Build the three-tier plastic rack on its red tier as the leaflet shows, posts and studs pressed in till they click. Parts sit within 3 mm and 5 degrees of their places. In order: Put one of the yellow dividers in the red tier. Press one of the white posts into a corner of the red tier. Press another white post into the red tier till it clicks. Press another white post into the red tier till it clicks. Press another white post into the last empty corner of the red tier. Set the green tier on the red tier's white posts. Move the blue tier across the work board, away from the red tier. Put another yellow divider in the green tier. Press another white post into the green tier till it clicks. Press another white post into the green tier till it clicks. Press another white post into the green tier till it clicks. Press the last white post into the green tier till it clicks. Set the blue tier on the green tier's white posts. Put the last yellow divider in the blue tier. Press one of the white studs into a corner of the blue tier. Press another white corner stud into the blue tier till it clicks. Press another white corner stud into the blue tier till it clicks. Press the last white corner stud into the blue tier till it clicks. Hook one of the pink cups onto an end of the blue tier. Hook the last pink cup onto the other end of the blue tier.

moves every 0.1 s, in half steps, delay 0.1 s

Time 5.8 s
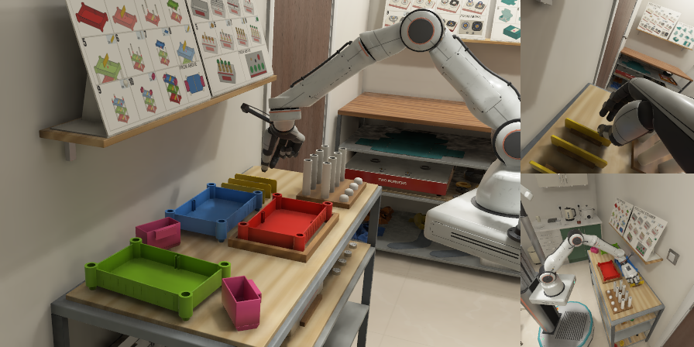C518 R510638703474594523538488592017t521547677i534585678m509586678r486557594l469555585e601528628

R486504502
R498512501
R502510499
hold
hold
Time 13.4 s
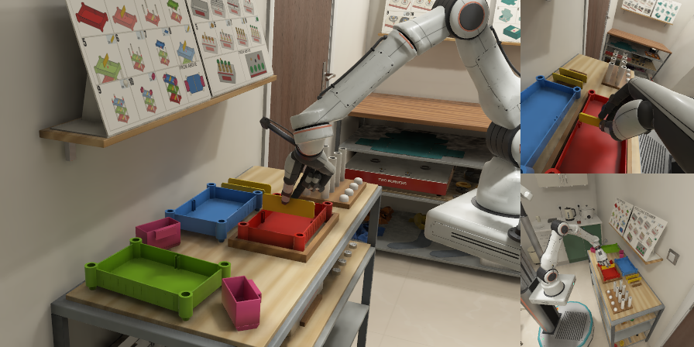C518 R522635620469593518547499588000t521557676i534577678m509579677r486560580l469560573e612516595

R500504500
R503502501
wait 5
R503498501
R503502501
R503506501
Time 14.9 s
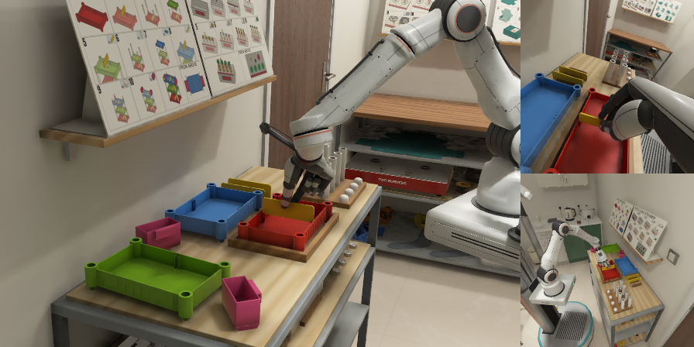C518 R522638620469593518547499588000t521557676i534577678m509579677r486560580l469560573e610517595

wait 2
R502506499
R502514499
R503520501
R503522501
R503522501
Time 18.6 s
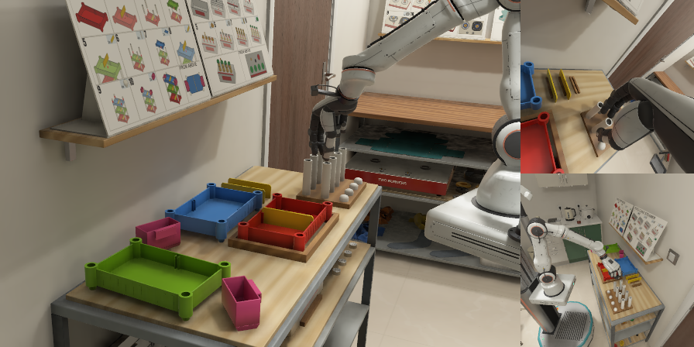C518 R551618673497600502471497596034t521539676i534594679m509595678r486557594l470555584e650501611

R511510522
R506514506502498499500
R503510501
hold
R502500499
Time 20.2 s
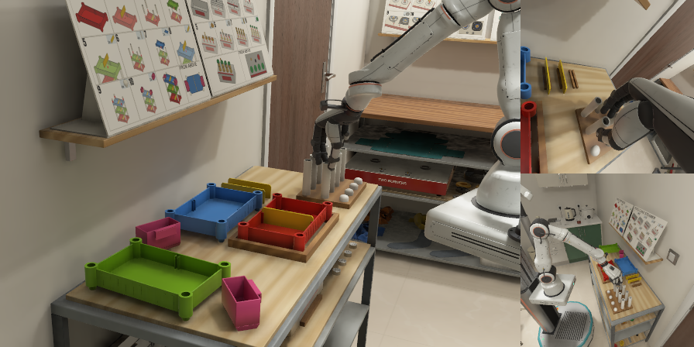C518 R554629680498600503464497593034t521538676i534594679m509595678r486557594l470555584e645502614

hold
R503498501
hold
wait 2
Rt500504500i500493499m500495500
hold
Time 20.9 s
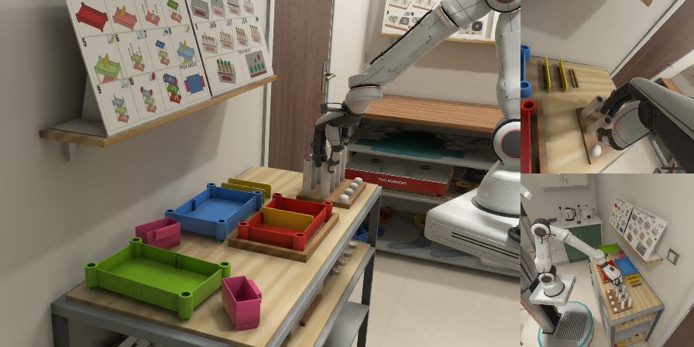C518 R554630680498600503464496593034t521539676i534594679m509595678r486557594l470555584e645502614

Rm500495500
Rt500503500i500496500m500495500
Rt500503500i500496500m500495500
Rt500503500m500495500
Rt500504500i500496500m500495500
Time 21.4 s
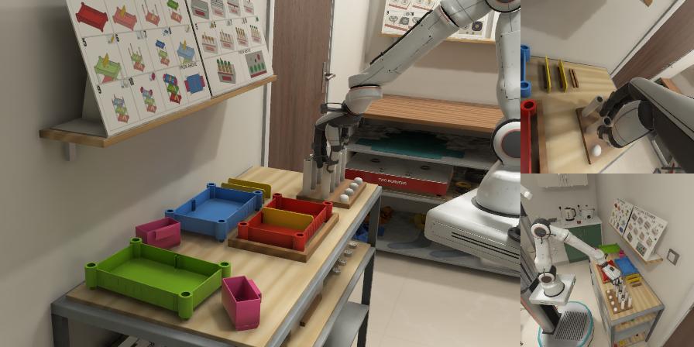C518 R554630680498600503464496593020t522544676i534585678m509586678r486557594l470555584e645502614

Rt500499500i500496500m500501500
Ri500496500
Rt500501500i500501500m500498499
Rt501515496i499496498m499492497r500500498l500500499
Rt502523494i498492497m499488496r500500496l501501496
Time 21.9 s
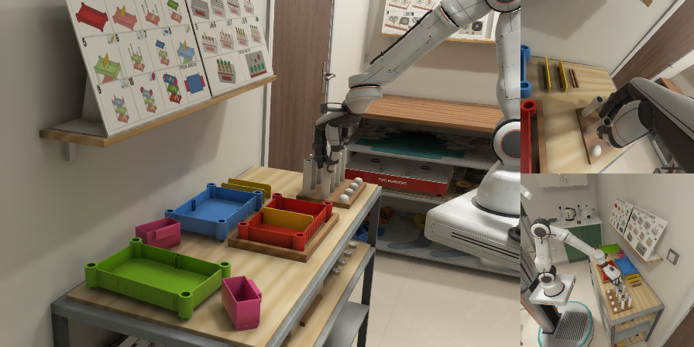C518 R554630680498600503464496593019t522543677i534582678m509585678r486557594l470555584e645502614

R502492499t501517495i498493498m499491497r500500496
R502478499t501518495i498492498m500489496r500500496l501501496
R499468492t501522493i498490496m500487494r500500496l501501497
R496466480t501524492i498489496r500500496l501501497
R490466457m499486494r500501496l500501497
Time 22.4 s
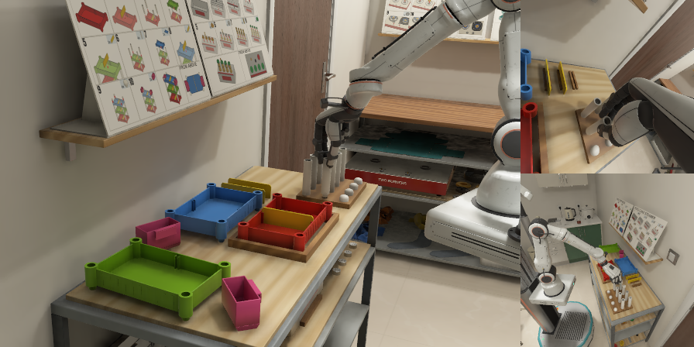C518 R554626678498600503464496593014t522547676i533580677m509584678r486557587l470557579e647502613

R482462430t502527491i498489496m499485494r499501496l500501497
R478462413t502530489i497487495m499484493r499501496l500501497
R476464407t502533487i497485494m499482491r499501496l500501497
R474464401l500501497
R473464404r500502498
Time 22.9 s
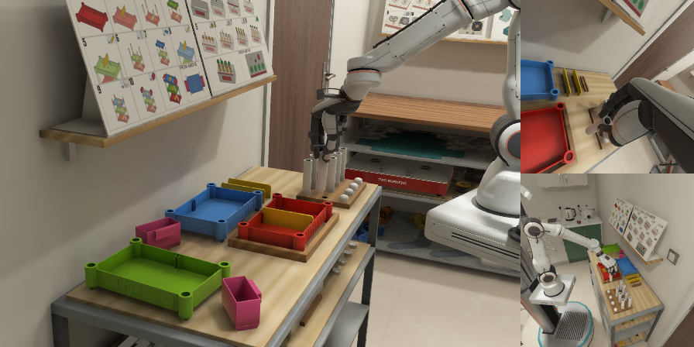C518 R548616657497600504464495593013t522548676i533580677m509584678r486559581l469559574e653501608

R473468404497498499500
R474478399
R475486397r499502499
R475494397
R473498397
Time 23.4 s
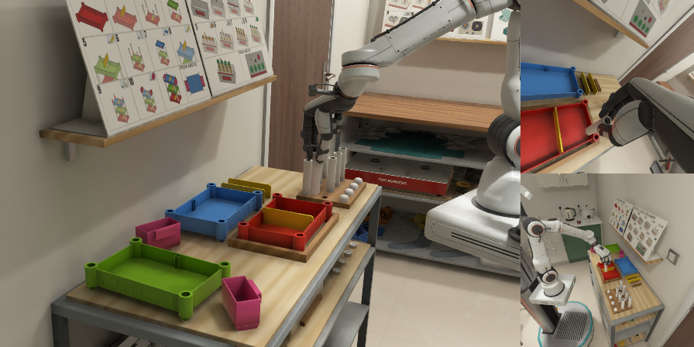C518 R540609630497600505464495593013t522548676i534580677m508584678r486561580l469559572e652501606

R473502395
R473502395497500499500
R473504397
R474506401
R476508405
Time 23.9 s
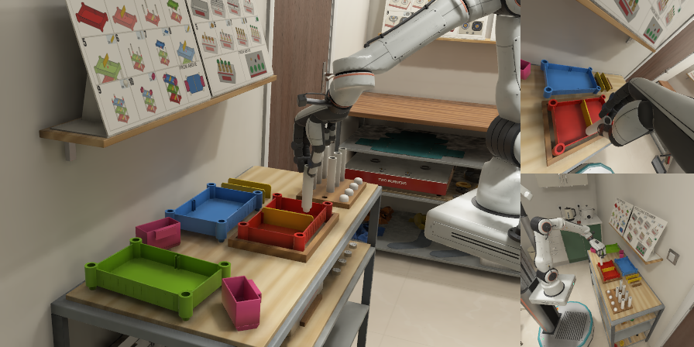C518 R532610602498600505464495593013t522548676i534580677m508584678r485561580l469559572e640503600

R479508421
R486510444
R491514465
R497518484t501532488m499481491
R501516497
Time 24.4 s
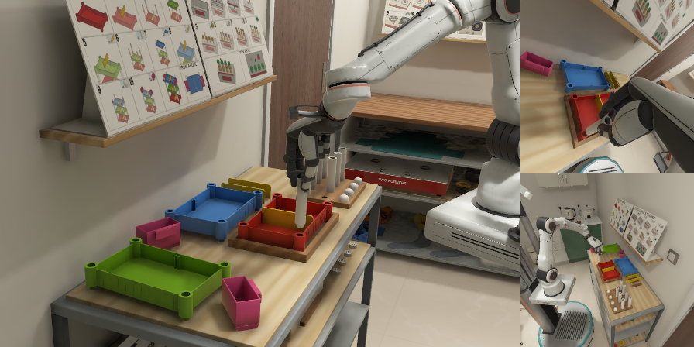C518 R527613585498600504464496593013t522548676i534580677m508584678r485561580l469559572e631507592

hold
R501500502
hold
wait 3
Rt500531487i497486494m500481490
hold
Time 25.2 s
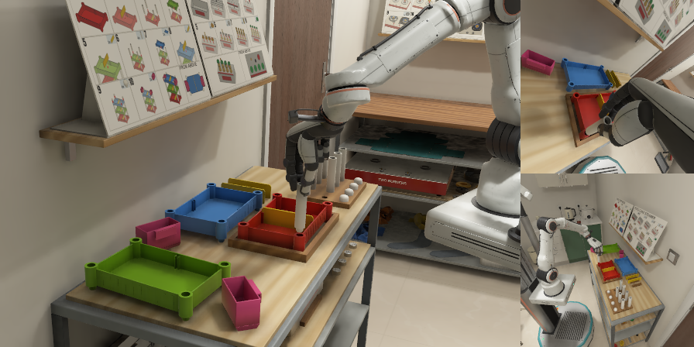C518 R527615585498600503464496593012t522548676i534580677m508584678r485561580l469559572e630507592

R501498502
hold
hold
hold
R502504499501500497500
R502508499
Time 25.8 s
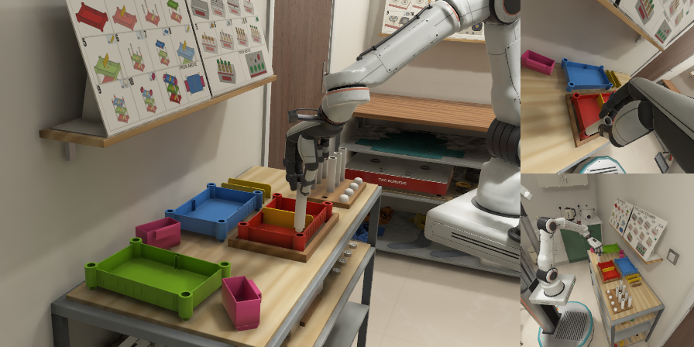C518 R527615585498600503464496593013t521548676i533579677m508584678r485561580l469559572e630507592

R502508499
R503506501
R503508501
R501512502
R501514502
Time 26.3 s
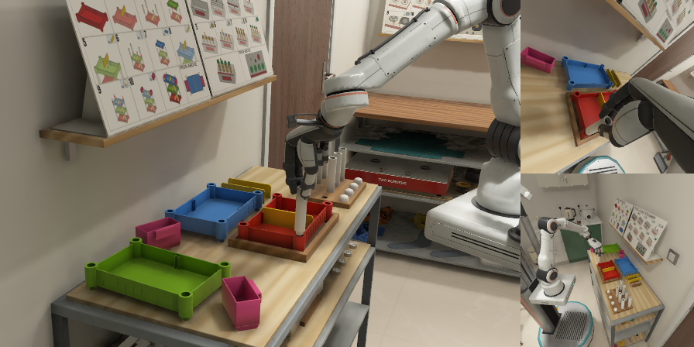C518 R527617585500600504464496593013t521548676i533579677m508584678r485561580l469559572e629508591

R503516501
R503518501
R503518501
R503522501499500498500
R503526503t504533488m500483493
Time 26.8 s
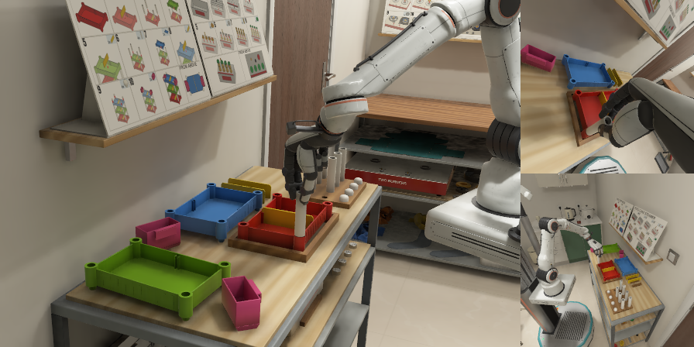C518 R527620585499600504464496593012t521547675i533579677m508584677r485561580l469559572e627508591

hold
R505522503
R503512501
R503502501
R503500501
hold
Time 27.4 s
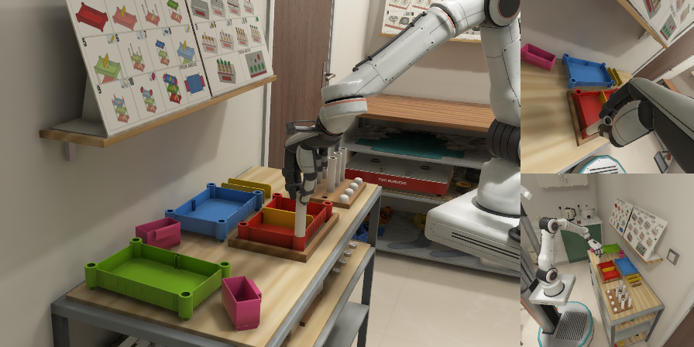C518 R527620585500600504464497593013t521548676i534579677m509585678r485561580l469559572e627509591

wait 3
Rt502517495i498493498m499491497
R503500501t500500499i500499500m500499500
Rt500499500i500501500m500501500
R503498501t500499500i500501500m501502500
R503486501t500499500i500502500m500502500
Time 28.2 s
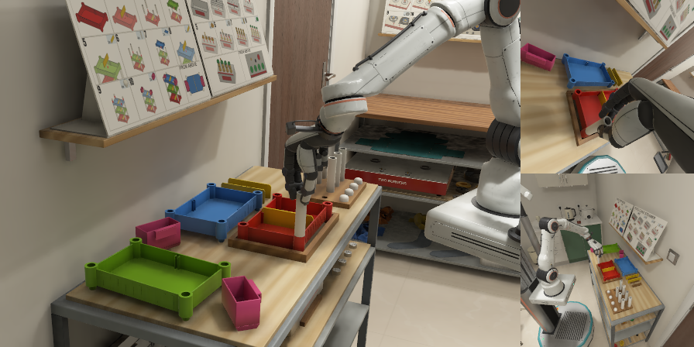C518 R527620585500600504464497593017t521545676i534580677m509586678r485561580l469559572e627509591

R501470504t500498500i500503500m500502500
R502454514500496500500t500492500i500512500m500508499r500497504l501498504
R505450528500490500500t500491500r501496505l500498504
R511460560500482500500t500496501i500509501m500505500r500497509l501497508
R514474590500474500500r500499507l501498506
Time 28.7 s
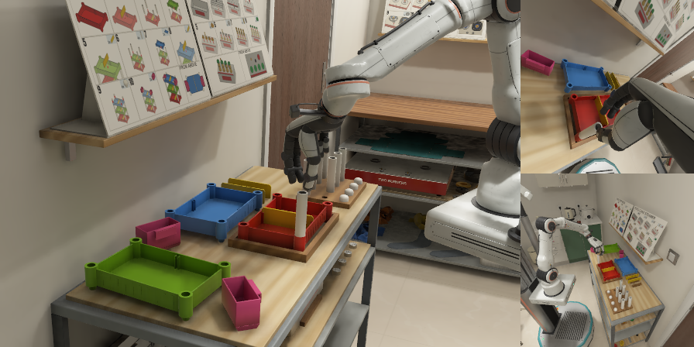C518 R528611589500600504459497591035t521537676i534592677m509595678r486558584l469557576e632506594

R515490606498468501500r500499505l501500505
R515502606499468503500t500501500r500500503l501500502
R517508610501468502500r500500503l500500503
R516508608501468502500r500500503
R516508608501470502500l500500502
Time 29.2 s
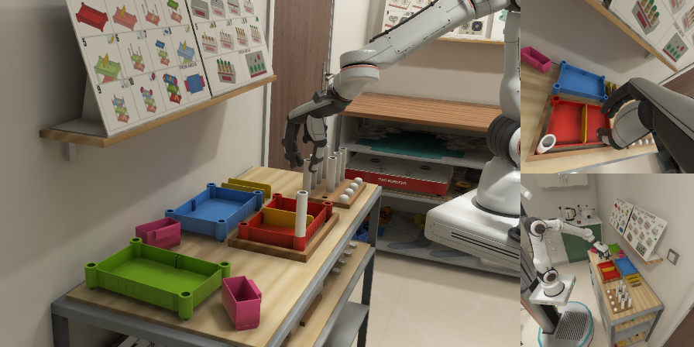C518 R532610618499600502433498574035t521538677i534594678m509595678r486557592l469556583e649501604

R515510606501470504500
R515510598501472504500
R514508588501476502500
R513506578501478502500
R511504566501482502500
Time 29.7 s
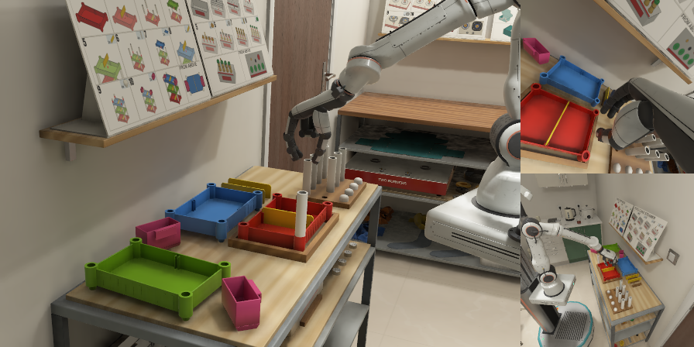C518 R535613644498600502416498554035t521538677i534594678m509595678r486557593l469556584e655500608

R510504556501486502500
R508504550501488502500
R508504550501486502500
R508504552501486502500
R508504550501486502500
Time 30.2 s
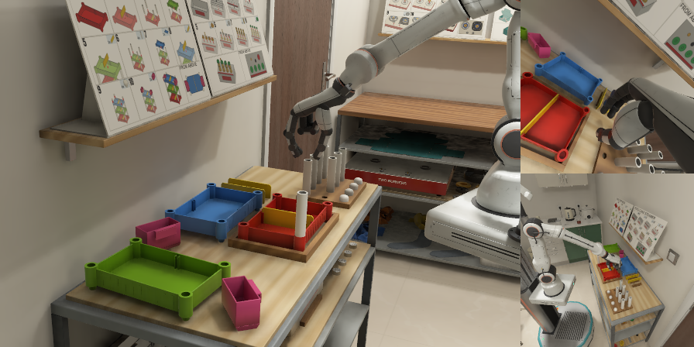C518 R537615658497600501409497540035t521538677i534594678m509595678r486557593l469556584e653501610

R507504548501486502500
R507506548500486500500
R509506554500484500500
R510510564501482502500
R510510570501480502500
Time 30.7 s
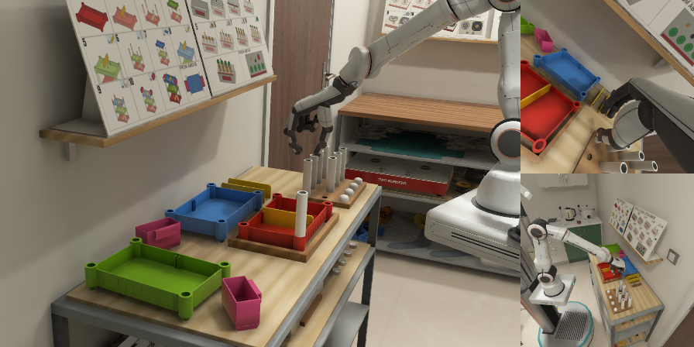C518 R539617673497600501404497527035t521538677i534594678m509595678r486557593l469556584e648502616

R508512565501482502500
R508514550501486502500
R506518525500492500500
R503518510
R503510501
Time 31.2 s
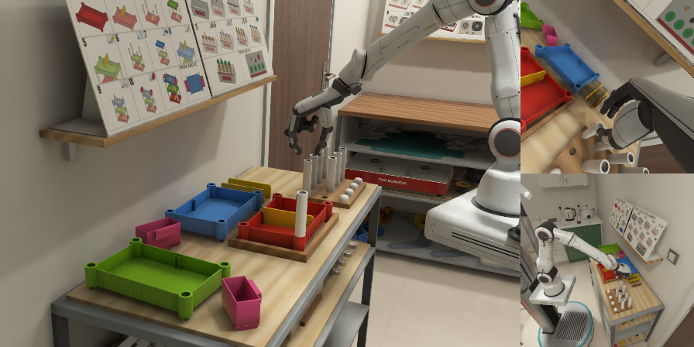C518 R541621686496600500401497514035t521538677i534594678m509595678r486557593l469556584e641505625

hold
hold
hold
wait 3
R501498497
hold
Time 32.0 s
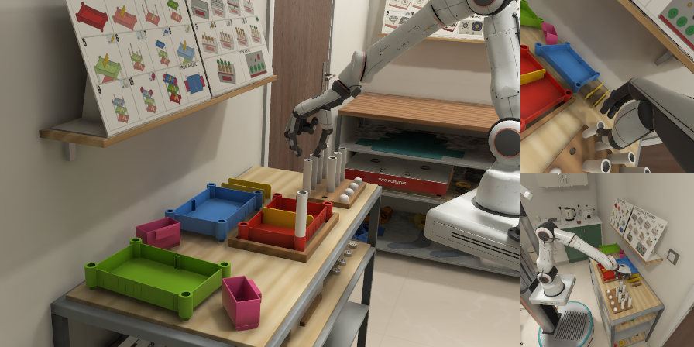C518 R541622686496600500401496515035t521538677i534594678m509595678r486557593l469556584e641505626

hold
hold
R506508500
R507520502503500501500
R506530500
R506534498
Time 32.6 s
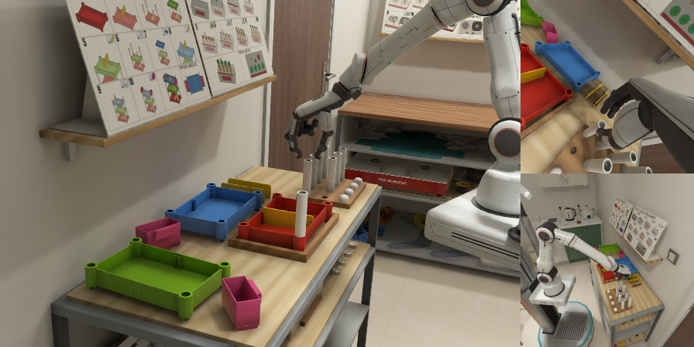C518 R541624686496600501401496515035t521538677i534594678m509595678r486557593l469556584e640505626

R504530501
R503520501
hold
hold
hold
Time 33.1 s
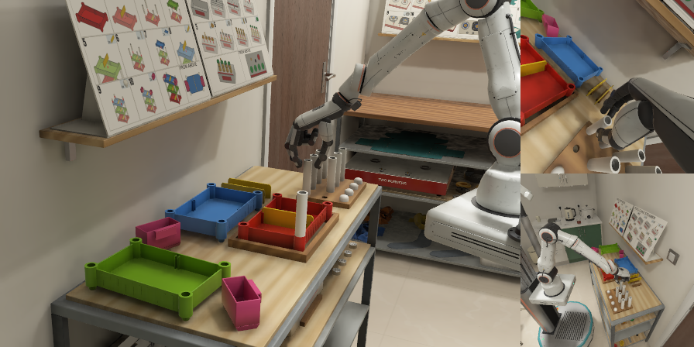C518 R541631686496600501401496515035t521538677i534594678m509595678r486557593l469556584e638506629

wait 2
Rt500506500i500495500m500494500
hold
Ri500494500m500494500
Rt500505500i500494500m500494500
Rt500505500i500494500m500494500
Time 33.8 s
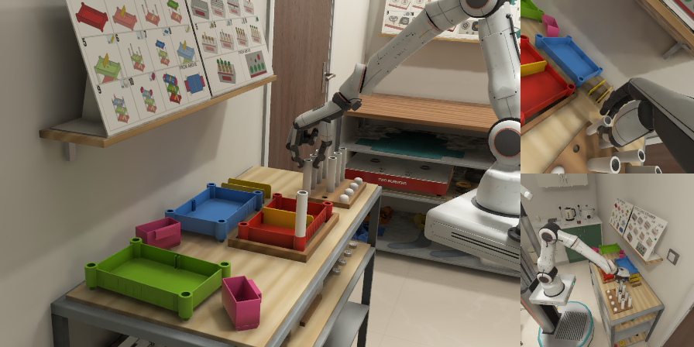C518 R542631686496600502401496515024t521544677i534589678m509589678r486557593l469556584e638506629

Rt500505500i500494500m500494500
Rt500500499i500494499m500500499
Ri500494500
Rt500509498i499497499m499494498
R502500499t502523494i498493497m499488496r500501497l501500497
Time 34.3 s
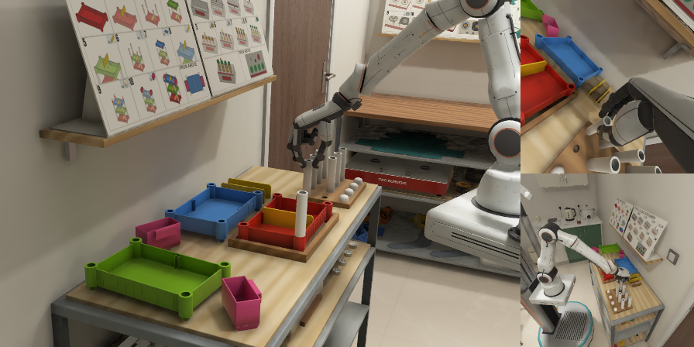C518 R542631686496600502401496515018t521544677i534581678m509586678r486557593l469556584e638506629

Rt503530491i497490496m499485495r500500496l501501496
Ri498489496m499485494r500500496
R502492499r500500496l501501496
R502480499t502529489i497487495m499483492r500500496
R499468492t501525491i497490496m500484493r500501496l501501497
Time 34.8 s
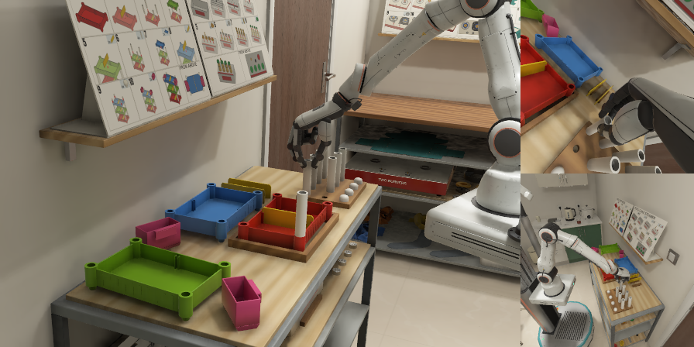C518 R542630686496600501401496515013t522548677i534580678m508585679r486557589l470557580e638506629

R494464481r500501496l500501497
R483464459r500501496l500501497
R471462436t502529489i497488495m499483492r500501496l500501497
R461460418t502532487i497486494m499481491l500501497
R459462412t502535486i497484494m499479490r499502498
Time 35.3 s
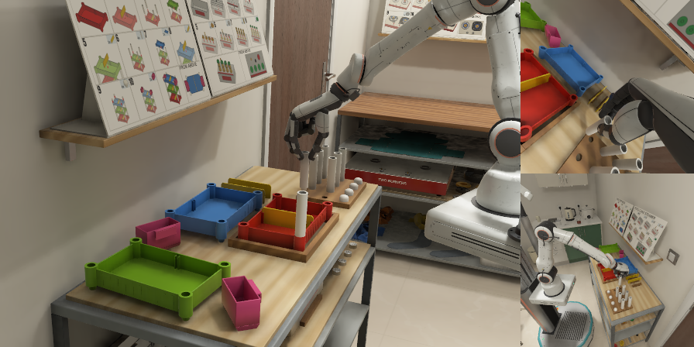C518 R537621677496600501401496515013t522548677i534580678m508585679r486558582l470558575e642504622

R458462410r499502498
R456460409498498501500
R454464410i496485494r500502499
R454474410
R451484407
